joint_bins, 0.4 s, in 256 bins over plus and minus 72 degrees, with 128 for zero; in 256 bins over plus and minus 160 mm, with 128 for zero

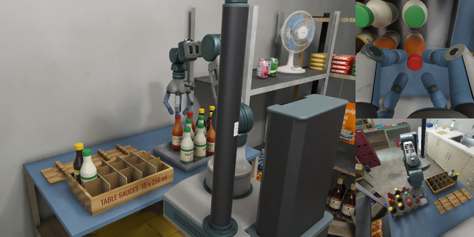R joints 50 -40 17 92 0 71 -56, 555 -196 203, 0 0 -100, 70 72 0, 40, tips 0 -30 157, 29 0 157, 0 29 157, -29 0 157. Torso joints 589. Base. Camera -469 641 613, 73 -60 -32, -63 -78 1

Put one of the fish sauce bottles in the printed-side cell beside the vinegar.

129 127 131 134 128 119 128 24 128 139 124 113 128 122 128 112 121 143 128 121 128 128 128 128
